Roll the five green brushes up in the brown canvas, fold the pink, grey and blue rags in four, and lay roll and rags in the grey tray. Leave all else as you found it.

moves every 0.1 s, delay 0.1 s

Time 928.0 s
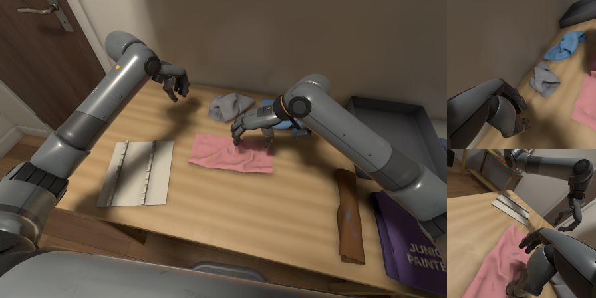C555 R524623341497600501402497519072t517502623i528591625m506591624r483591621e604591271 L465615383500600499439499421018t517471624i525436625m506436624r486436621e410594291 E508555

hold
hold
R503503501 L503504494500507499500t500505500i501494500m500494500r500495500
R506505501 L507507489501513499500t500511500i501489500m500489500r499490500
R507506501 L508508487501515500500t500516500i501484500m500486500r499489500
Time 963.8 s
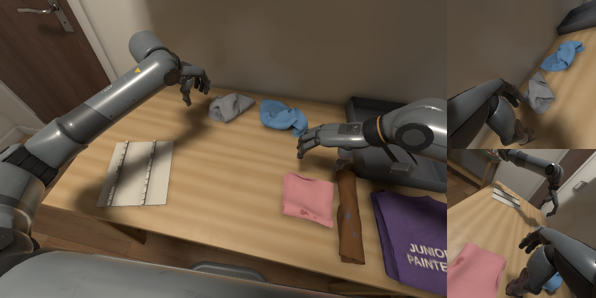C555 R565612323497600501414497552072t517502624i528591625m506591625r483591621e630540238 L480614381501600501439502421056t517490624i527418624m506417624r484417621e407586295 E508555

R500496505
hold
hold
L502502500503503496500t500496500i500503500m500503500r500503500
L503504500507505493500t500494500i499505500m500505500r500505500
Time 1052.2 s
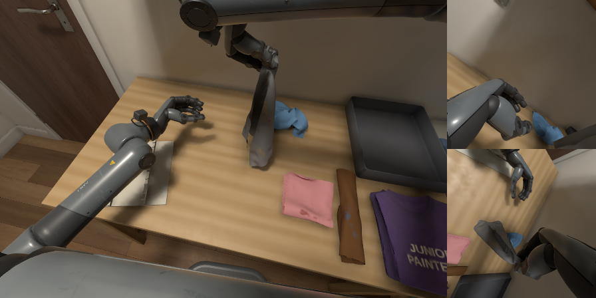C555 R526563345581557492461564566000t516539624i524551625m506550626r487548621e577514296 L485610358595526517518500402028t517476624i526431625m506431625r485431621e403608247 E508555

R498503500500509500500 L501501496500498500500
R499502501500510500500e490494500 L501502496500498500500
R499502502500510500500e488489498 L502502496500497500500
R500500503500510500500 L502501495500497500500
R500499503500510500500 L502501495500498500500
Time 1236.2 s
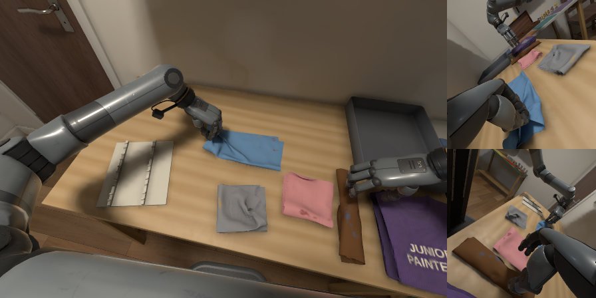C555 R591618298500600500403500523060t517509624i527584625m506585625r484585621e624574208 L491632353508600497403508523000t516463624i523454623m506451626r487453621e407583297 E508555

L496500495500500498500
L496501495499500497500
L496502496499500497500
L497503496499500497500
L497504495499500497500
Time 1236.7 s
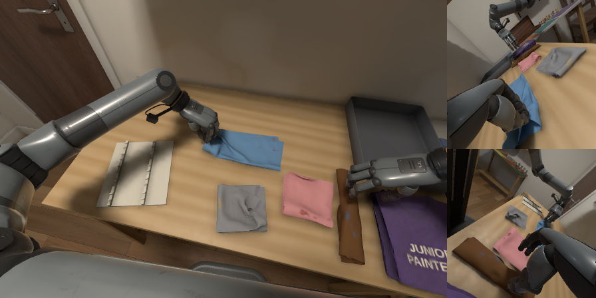C555 R591618298500600500403500523060t517509624i527584625m506585625r484585621e624574208 L489633351513599497404514523000t516463624i523454623m506451626r487453621e404584293 E508555

L497504495499500497500
L497503496499500496500
L497503496499500496500
L497504496499500497500
L499502497
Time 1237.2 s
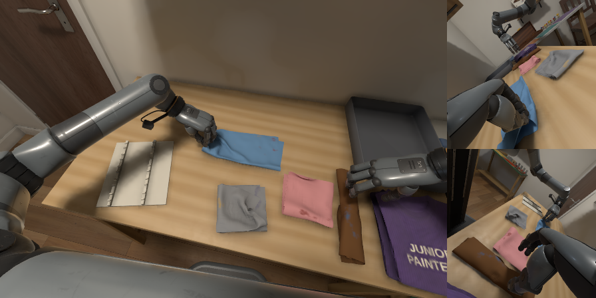C555 R591618298500600500403500523060t517509624i527584625m506585625r484585621e624574208 L488635348520598495405520522000t516463624i523454623m506451626r487453621e402586290 E508555

hold
hold
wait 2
L499502499
L499505499
L498506499
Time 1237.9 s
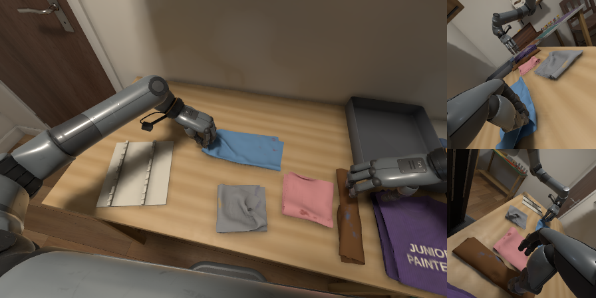C555 R591618298500600500403500523060t517509624i527584625m506585625r484585621e624574208 L487636347520598495405521522000t516463624i523454623m506451626r487453621e402587290 E508555

L498506499
L499506499
L499506499
L498505499
L499505498
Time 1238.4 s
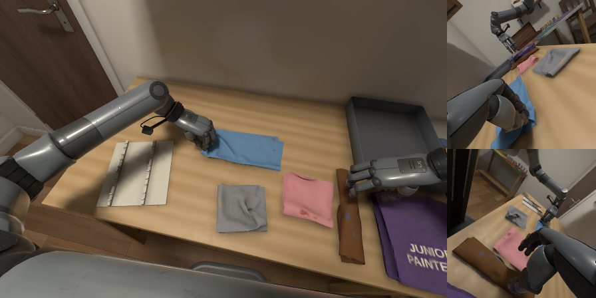C555 R591618298500600500403500523060t517509624i527584625m506585625r484585621e624574208 L486639347520598495405521522000t516463624i523454623m506451626r487453621e402588289 E508555

L499503499
hold
L500500500
hold
Lm500506496r500499500
Lt502492497i500497501m500497499r499491502
L499500500t501511500i502478504m500479502r498481502
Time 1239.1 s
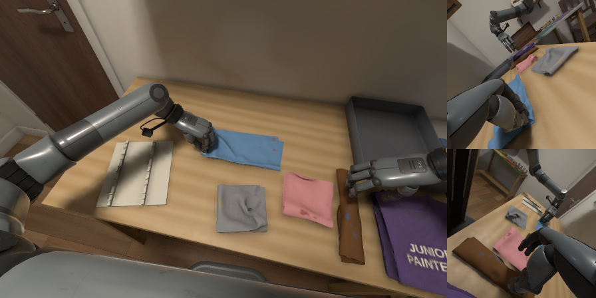C555 R591618298500600500403500523060t517509624i527584625m506585625r484585621e624574208 L486640347520598495405521522000t516463624i523454623m506450626r487452621e402588289 E508555

Lt501523500i503469502m500472500r497470502
Lt501525501m500478500r498479500
Lt500518500i501486499m500489498r499489498
Li501491498m500492498r499492498
Lt500504499
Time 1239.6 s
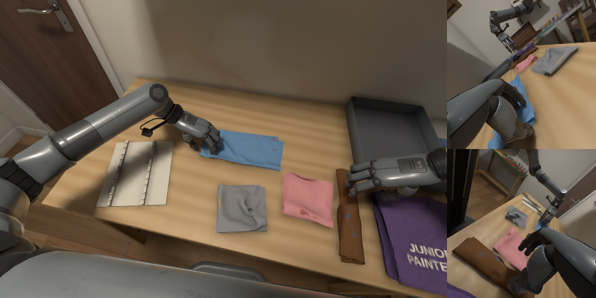C555 R591618298500600500403500523060t517509624i527584625m506585625r484585621e624574208 L486640347520598495405521522047t517486624i526423626m506423625r485424621e402588288 E508555

Li500496499
Li500499500m500499500
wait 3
L499499500
hold
hold
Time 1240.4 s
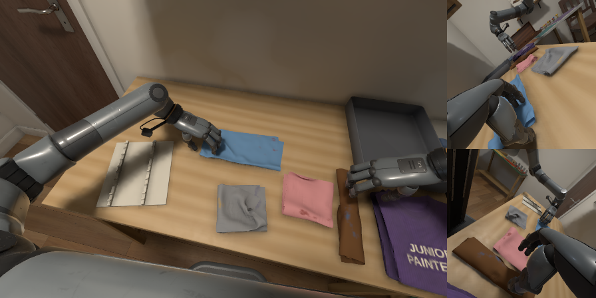C555 R591618298500600500403500523060t517509624i527584625m506585625r484585621e624574208 L486640347520598495405521522054t517488623i527418624m506418624r484418621e402588288 E508555

L499500501
L498499501
L498497501
L498497500501500501500
L498497501
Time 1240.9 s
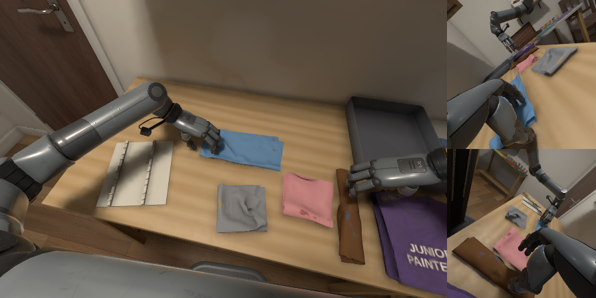C555 R591618298500600500403500523060t517509624i527584625m506585625r484585621e624574208 L485639347520598495405520522054t517488623i527418624m506418624r484418621e401587288 E508555

L498498501500500501500
L499497501500500501500
L499498501
L498497500500500501500
L498497500
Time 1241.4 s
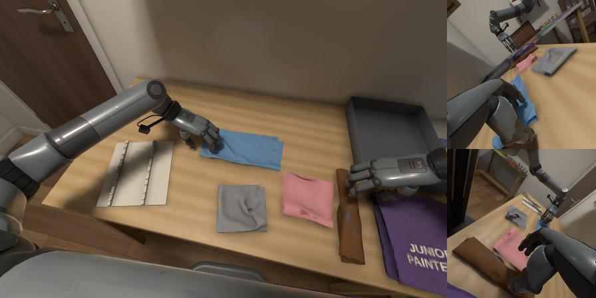C555 R591618298500600500403500523060t517509624i527584625m506585625r484585621e624574208 L484638348518598495404519522054t517488623i527418624m506418624r484418621e401586289 E508555

L499497501500500501500
L499496503501500502500
L499494505501500503500
L499493506501500503500
L498493505501500503500
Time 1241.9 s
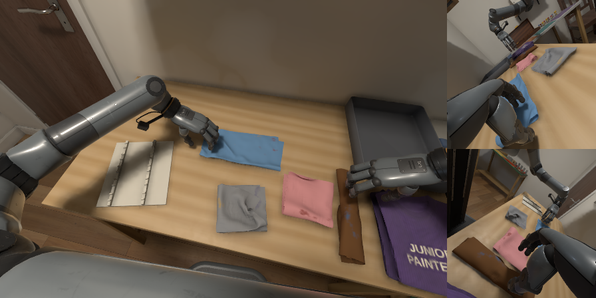C555 R591618298500600500403500523060t517509624i527584625m506585625r484585621e624574208 L483636349514599496404515522054t517488623i527418624m506418624r484418621e401584290 E508555

L498494505501500504500
L499494505501500504500
L499493505500500503500
L499493505500500503500
hold
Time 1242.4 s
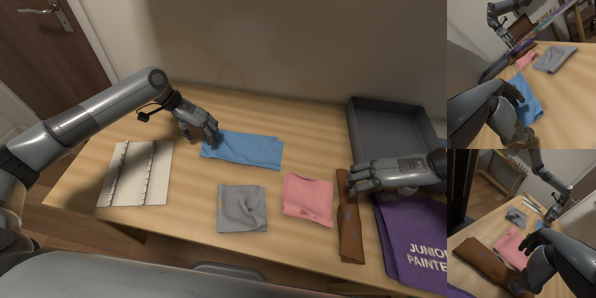C555 R591618298500600500403500523060t517509624i527584625m506585625r484585621e624574208 L482632352508600498403508523054t517488623i527418624m506418624r484418621e402582293 E508555

L500499501
hold
hold
L504502502501500500500t500502500i500498500m500498500r500498500
L508504503501500501500
L509504504
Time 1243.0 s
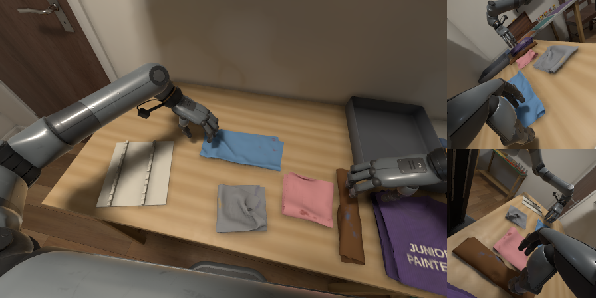C555 R591618298500600500403500523060t517509624i527584625m506585625r484585621e624574208 L483632353507600498403507523056t517489623i527417625m506417624r484417621e404582295 E508555

L508504504
L508505504500500501500
L509504504
L509504503
L508505503500500501500
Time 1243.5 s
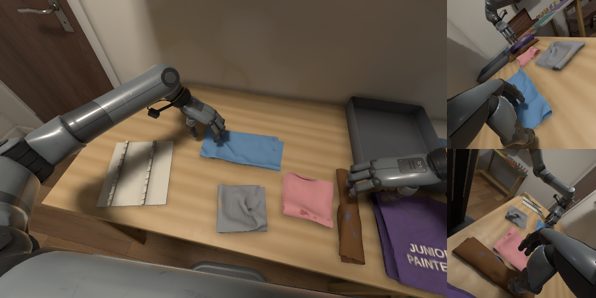C555 R591618298501600500403500523060t517509624i527584625m506585625r484585621e624574208 L488634356505600498403505523057t517490623i527416624m506416624r484416621e408584297 E508555

L506507502
L503509501
L502510499e501501500
L502510499
hold
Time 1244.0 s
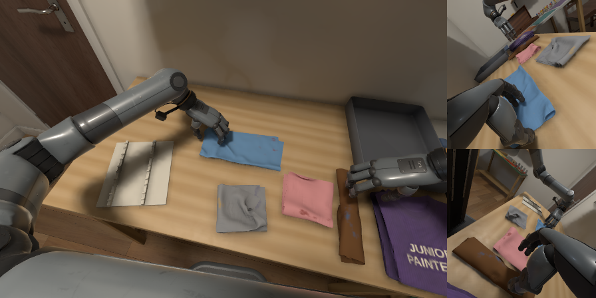C555 R591618298500600500403500523060t517509624i527584625m506585625r484585621e624574208 L490639356504600498403504523058t517490623i527416624m506416624r484416621e410585298 E508555

hold
L500500500
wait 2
L500501499
L500503500
hold
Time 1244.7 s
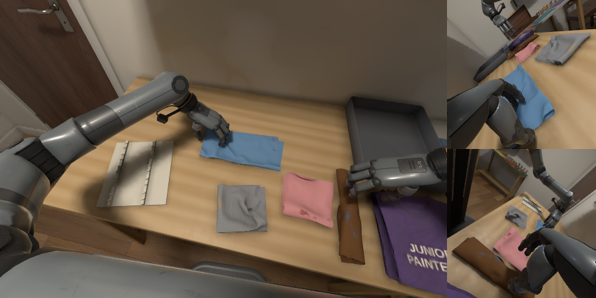C555 R591618298500600500403500523060t517509624i527584625m506585625r484585621e624574208 L491641356504600498403504523058t517490623i527416624m506416624r484416621e410585298 E508555

hold
hold
L500501499
L500502499
L500502500
hold
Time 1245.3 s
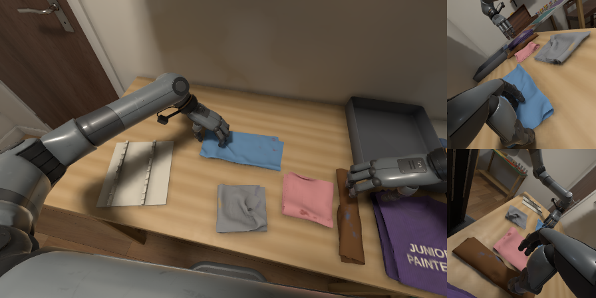C555 R591618298500600500403500523060t517509624i527584625m506585625r484585621e624574208 L491641356504600498403504523058t517490623i527416624m506416624r484416621e411586298 E508555

hold
hold
L499501500
L499503500
hold
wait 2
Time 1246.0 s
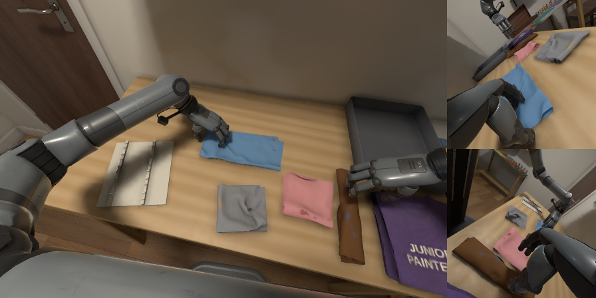C555 R591618298500600500403500523060t517509624i527584625m506585625r484585621e624574208 L490642356504600498403504523058t517490623i527416624m506416624r484416621e411586298 E508555

L500501500
L500502500
L500502500
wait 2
L500504500
L500505499
hold
Lt500500501
hold
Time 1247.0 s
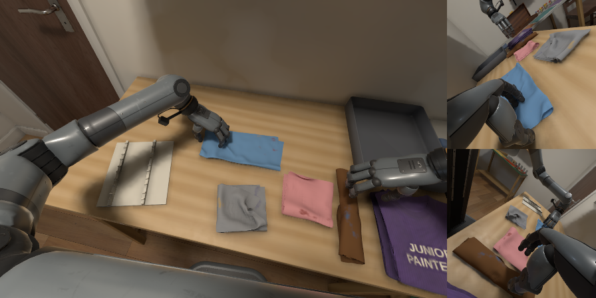C555 R591618298500600500403500523060t517509624i527584625m506585625r484585621e624574208 L491643356503600499403504523058t517491623i527416624m506416624r484416621e411586299 E508555

hold
L499505500t500497500i500503500m500502500r500503500
Lt500496500i499505500m500505500r500505500
L500505500
Lt500495500i500505500m500505500r500505500
Li500505500m500505500r500505500
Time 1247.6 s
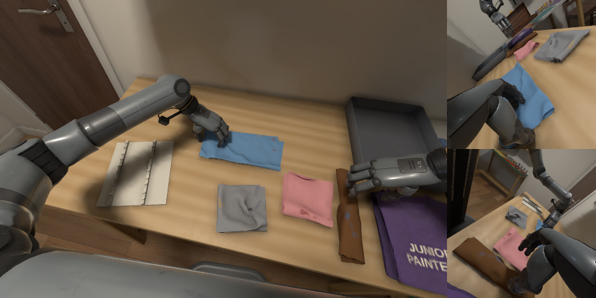C555 R591618298500600500403500523060t517509624i527584625m506585625r484585621e624574208 L491643357503600499403503523053t517490624i526422625m506421624r485421621e411586299 E508555

Li500505500m500505500r500505500
Li500505500m500504500r500505500
Lt500495500i500505500m500504500r500505500
Lt500494500i500504500m500504500r500505500
Li500504500m500504500r500505500
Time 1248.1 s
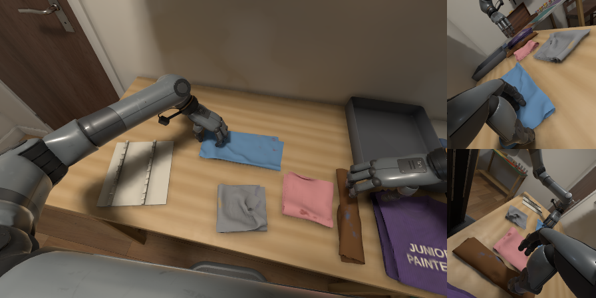C555 R591618298500600500403500523060t517509624i527584625m506585625r484585621e624574208 L491643357503600499403503523045t517490624i526429625m506428624r485429621e411586299 E508555

Li500504500m500504500r500505500
Lt500493500i500504500m500504500r500505500
Li500504500m500504500r500505500
Lt500492500i500504500m500504500r500505500
Li500505500m500504500r500505500
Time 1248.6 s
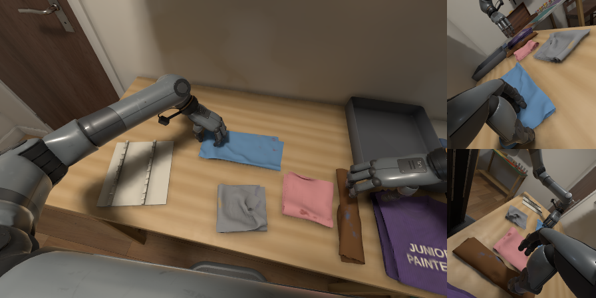C555 R591618298500600500403500523060t517509624i527584625m506585625r484585621e624574208 L491643357503600499403503523039t517490624i525435625m506434624r486436621e411586299 E508555

Li500505500m500504500r500505500
Lt500491500i500505500m500504500r500505500
Lt500490500i500505500m500504500r500505500
Li500505500m500505500r500505500
Lt500489499i500505500m500505500r500505500
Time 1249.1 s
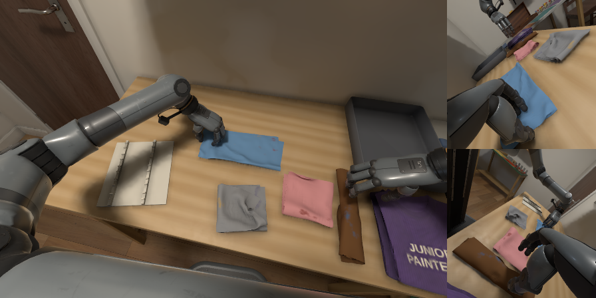C555 R591618298501600500403500523060t517509624i527584625m506585625r484585621e624574208 L491643357503600499403503523029t517487624i524442625m506440624r487444621e411586299 E508555

Lt500488499i499505500m500505500r500505500
Lt500488499i499506500m500505500r500505500
Lt500489499i499506499m500505500r500505500
Lt501490500i499506499m500505500r500504500
Lt501490500m500505500
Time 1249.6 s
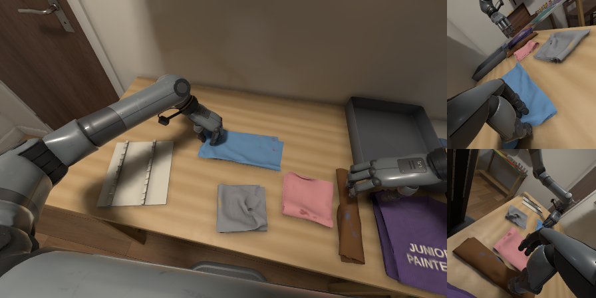C555 R591618298500600500403500523060t517509624i527584625m506585625r484585621e624574208 L491643357503600499403503523013t516479624i524450625m506448625r487451621e411586299 E508555

Lt501490500m500505500
Lt501489500
Lt501488499
Lt501488499
Lt501488499
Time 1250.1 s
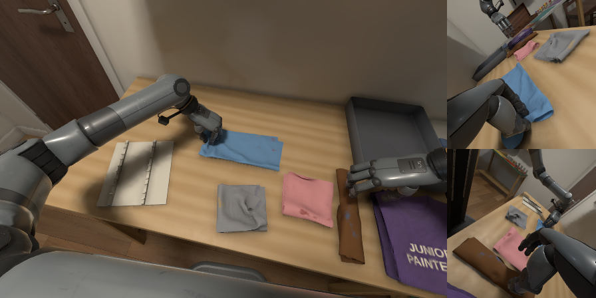C555 R591618298500600500403500523060t517509624i527584625m506585625r484585621e624574208 L491642357503600499403503523003t516471625i524452624m506452625r487452621e411586299 E508555

Lt501488499i500499501
Lt501488498
Lt501487498
Lt502489497i500503499m500503499
Lt502482495i499507498m500504498
Lt503476492i499510496m500506497
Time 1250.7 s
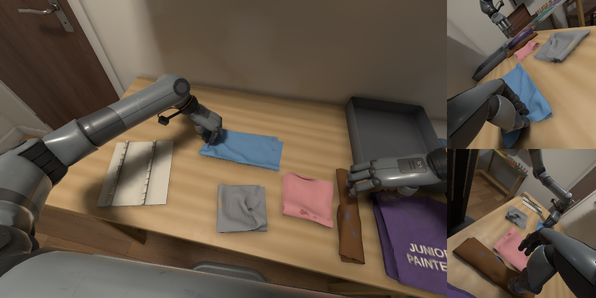C555 R591618298500600500403500523060t517509624i527584625m506585625r484585621e624574208 L491642357504600499403504523000t515467625i524451625m506451625r487452621e411586299 E508555

Lt503475491i499511495m500507496
hold
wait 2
L502505499
hold
hold
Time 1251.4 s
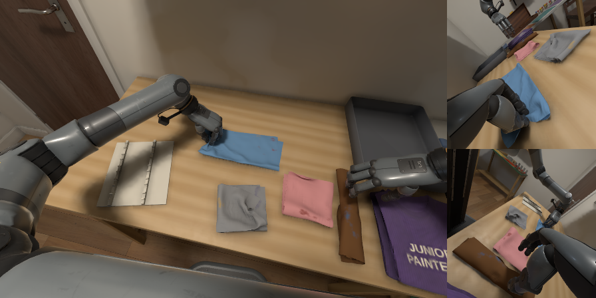C555 R591618298500600500403500523060t517509624i527584625m506585625r484585621e624574208 L491642357504600499403504523000t515466625i524451624m506451625r487452621e411586299 E508555

hold
L502505499
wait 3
L502505499
hold
L502505499
hold
L502505499
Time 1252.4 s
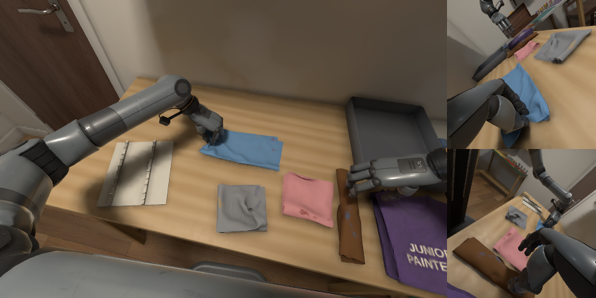C555 R591618298501600500403500523060t517509624i527584625m506585625r484585621e624574208 L492642356504600499403504523000t515466625i524451624m506451625r487452621e411586299 E508555

hold
L502505499
Lt504476492
L502505499
hold
L502505499
hold
L502505499
L502505499
L502505499
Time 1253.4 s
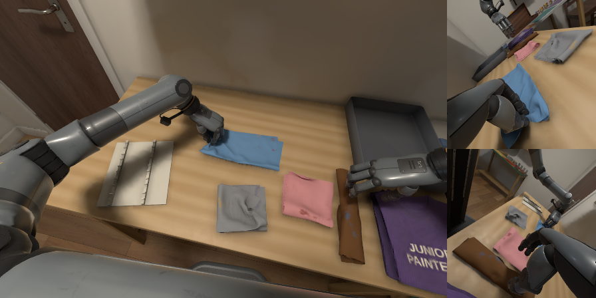C555 R591618298501600500403500523060t517509624i527584625m506585625r484585621e624574208 L492642356504600499403504523000t515466625i524451624m506451625r487452621e412586299 E508555

L502505499
L502505499
L502505499
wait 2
L501502499
L501499499
L501496500
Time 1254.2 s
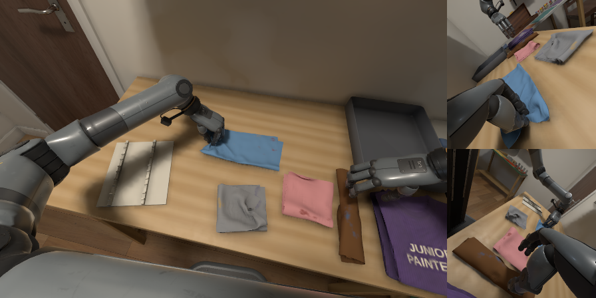C555 R591618298500600500403500523060t517509624i527584625m506585625r484585621e624574208 L493642356504600498403504523000t515466625i524451624m506451625r487452621e412586299 E508555

L501494500
L500493500
L500493500
L501492500
L501492499
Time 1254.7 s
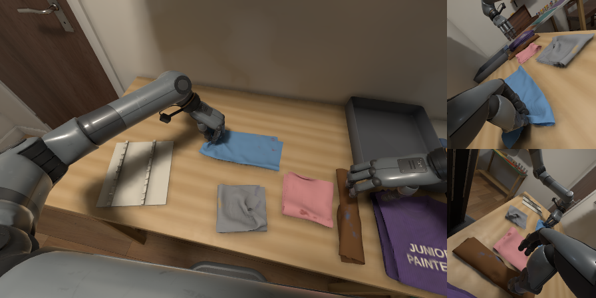C555 R591618298500600500403500523060t517509624i527584625m506585625r484585621e624574208 L493638356504600498403504523000t515464625i524451624m506451625r487452621e411585299 E508555

L501492499
L501492500
L502491500
L502491500
L501492499
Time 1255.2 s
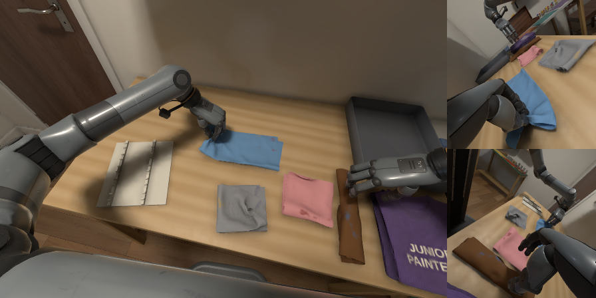C555 R591618298500600500403500523060t517509624i527584625m506585625r484585621e624574208 L494634355504600498403504523000t515464625i524451624m506451625r487452621e411584300 E508555

L501492499
L501495500
hold
hold
hold
L504495499501500501500
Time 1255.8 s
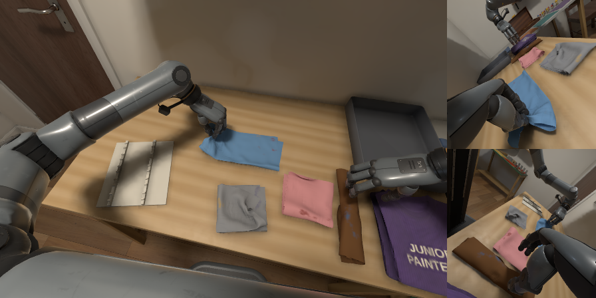C555 R591618298500600500403500523060t517509624i527584625m506585625r484585621e624574208 L494632355504600498403504523000t515464625i524451624m506451625r487452621e410583300 E508555

L508490498501500502500
L509488497501500503500
L509488497500500503500
L509488498501500503500
L509489498501500503500
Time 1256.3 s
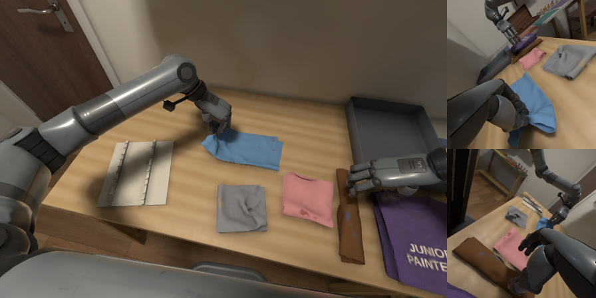C555 R591618298500600500403500523060t517509624i527584625m506585625r484585621e624574208 L498626354500600500403500523000t515464625i524451624m506451625r487452621e412581303 E508555

L509488498501500503500
L509489498501500504500
L512494497501500506500
L514500496501499508500
L515503496502499509500
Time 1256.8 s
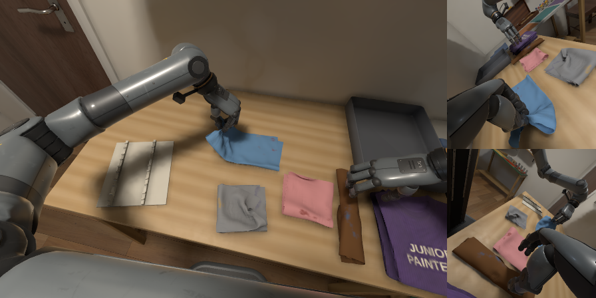C555 R591618298501600500403500523060t517509624i527584625m506585625r484585621e624574208 L504622353491600502403490522000t515464625i524451624m506451625r487452621e418578307 E508555

L516503497502499509500
L515503496502499509500
L515502496502500509500
L515502497502500509500
L515503496502499509500
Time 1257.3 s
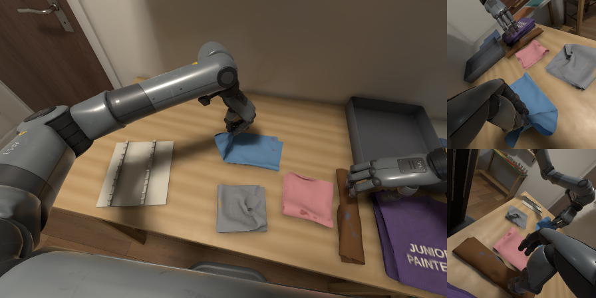C555 R591618298501600500403501523060t517509624i527584625m506585625r484585621e624574208 L511623351473596505406473521000t515464625i524451624m506451625r487452621e428576313 E508555

L515504496502499509500
L515503496503499509500
L515502496503499509500
L515503496502500509500
L515505496501500508500
